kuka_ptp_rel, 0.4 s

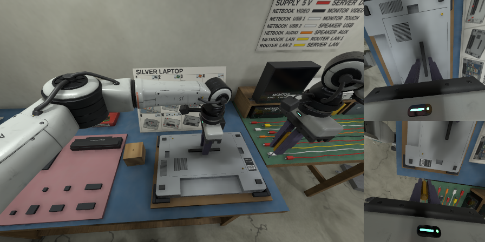R joints 80 68 -72 116 -89 100 135, 398 -315 963, 0 0 -100, 100 5 0, 17. L joints 90 -5 -98 70 -87 82 -11, 450 -91 884, 0 0 -100, 100 5 0, 28. Torso joints 363. Base. Head 0 45. Camera 151 0 1335, 71 0 -71, 0 -100 0

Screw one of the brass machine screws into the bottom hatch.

R: PTP_REL {A1 -0.01, A2 -0.36, A3 0.03, A4 -0.21, A5 -0.06, A6 0.10, A7 -1.87}
R: GRIP(0.0)
L: PTP_REL {A1 2.63, A2 2.52, A3 1.81, A4 2.82, A5 1.65, A6 2.23, A7 0.12}
L: GRIP(46.4)
